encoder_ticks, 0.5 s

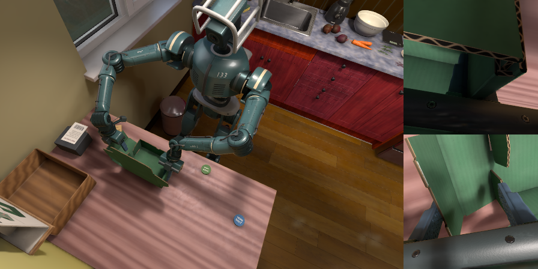R joints 86 42 -96 77 97 -77 29, 542 -236 89, -1 16 -99, -8 98 16, 70. L joints 93 12 -123 93 54 -60 104, 530 40 27, 52 4 -85, -8 100 0, 9. Torso joints 445. Base. Camera 798 298 1047, -49 -20 -85, -52 85 9
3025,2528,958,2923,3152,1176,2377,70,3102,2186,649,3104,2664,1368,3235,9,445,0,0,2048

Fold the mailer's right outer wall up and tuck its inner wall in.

2854,2564,1105,2754,3425,1215,2069,98,3084,2183,636,3092,2649,1374,3245,6,444,0,0,2048
